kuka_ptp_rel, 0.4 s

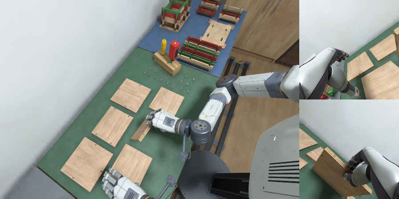R joints 31 21 -72 120 -30 -84 66, 489 5 156, 55 0 -84, 83 12 54, 7, tips 16 33 124, 20 56 126, 5 53 125, -13 49 122, -27 50 109. L joints -8 48 -20 133 -9 -54 56, 480 251 151, 48 0 -88, -88 1 -48, 96, tips 15 12 123, 21 -106 124, 4 -107 125, -13 -107 121, -28 -104 102. Torso joints 805. Base. Camera 376 175 773, 26 -40 -88, -87 -49 -3

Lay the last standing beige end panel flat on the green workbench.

R: PTP_REL {A1 -3.86, A2 1.24, A3 -4.62, A4 -4.23, A5 -13.73, A6 4.26, A7 7.52}
R: GRIP(0.0)
L: PTP_REL {A1 0.03, A2 -0.02, A3 -0.03, A4 0.04, A5 0.00, A6 -0.07, A7 -0.03}
